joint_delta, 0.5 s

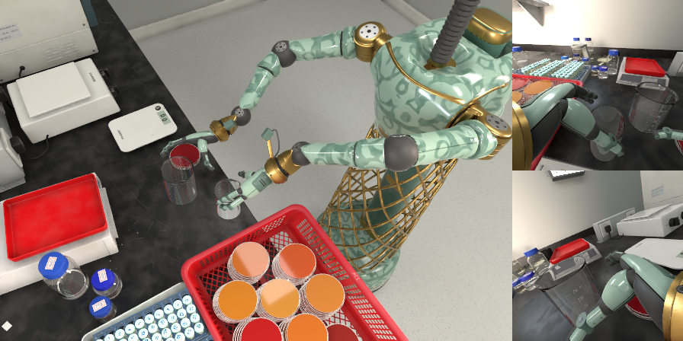R joints 68 44 85 69 -14 26 1, 611 -231 72, 70 58 -42, 64 -77 0, 81, tips 13 -31 89, 18 110 89, 3 110 91. L joints 104 -7 48 70 48 40 -18, 554 -81 112, 35 -61 -71, -86 -50 0, 81, tips 13 10 103, 18 -89 104, 3 -89 105. Torso joints 659. Camera 790 386 927, -32 -48 -82, -85 52 2

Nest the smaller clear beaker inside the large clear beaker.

R493346510280482435522500t500510508i500489509m500488509 L436458484410488480495497t500495501i500504501m500503500
